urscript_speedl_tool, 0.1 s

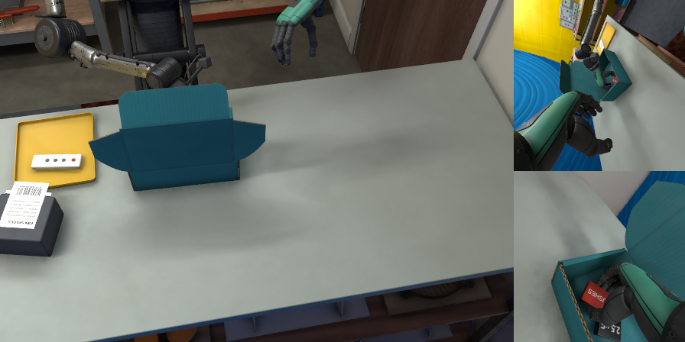R -105 1067 807, 4 100 4, 69 0 -72, 38, tips 15 18 124, 21 71 126, 4 71 125, -13 71 121, -27 67 109. L 100 873 925, 20 84 -50, 93 -1 36, 54, tips 15 -12 125, 21 -82 125, 4 -82 125, -13 -83 122, -28 -85 109. Base. Camera 1885, 1 82 57, 100 -1 0

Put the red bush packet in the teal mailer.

speedl(in_tool([0.002, -0.001, -0.012, 0.00, 0.00, 0.00]), a=5) # right
rq_move(151) # right
set_thumb([0.000, -0.017, 0.000]) # right
set_index([-0.002, 0.011, -0.001]) # right
set_middle([0.001, 0.011, 0.001]) # right
set_ring([0.000, 0.019, 0.001]) # right
set_little([0.001, 0.016, 0.000]) # right
speedl(in_tool([0.000, 0.000, 0.000, 0.00, 0.00, 0.00]), a=5) # left
rq_move(111) # left
set_thumb([0.000, 0.000, 0.000]) # left
set_index([0.000, 0.000, 0.000]) # left
set_middle([0.000, 0.000, 0.000]) # left
set_ring([0.000, 0.000, 0.000]) # left
set_little([0.000, 0.000, 0.000]) # left
set_base([0.000, 0.000, 0.00])
